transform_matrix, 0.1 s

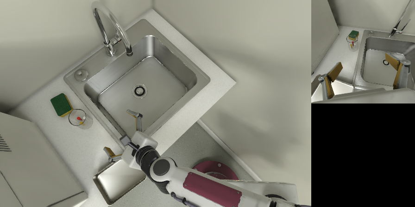R 320 644 159, 49 61 -62, 85 -48 20, 144. Camera 218 506 834, 30 1 -95, 4 -100 1
matrix: 0.169 0.855 0.491 0.320 0.628 -0.477 0.615 0.644 0.760 0.204 -0.618 0.159; gripper: 0.144

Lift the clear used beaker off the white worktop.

matrix: 0.299 0.807 0.510 0.321 0.536 -0.584 0.609 0.718 0.789 0.092 -0.607 0.143
